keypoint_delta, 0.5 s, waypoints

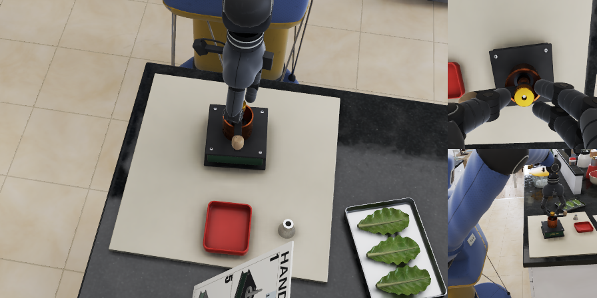R 48 963 678, -1 100 0, 25 0 97, 28, tips 0 -26 177, 15 24 179, -15 24 178. Camera 1122, 2 86 51, 100 -2 0

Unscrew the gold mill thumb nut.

R498501501470499532526500470t500500500i500500500m500500500
